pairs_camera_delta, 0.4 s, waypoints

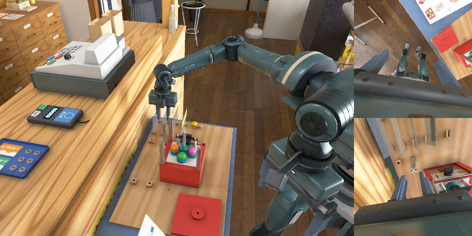R -58 -5 1159, -1 80 60, 98 13 -17, 30. L 202 161 496, -1 79 61, -42 -55 72, 110. Base. Camera 876, 1 -79 -61

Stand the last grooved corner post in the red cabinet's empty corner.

R: position x=+3 y=+38 z=+34 rotation rx=+0.1 ry=-0.1 rz=+0.2 | L: position x=+0 y=+0 z=+0 | base forward=+0 left=+0 turn_left=+0.0
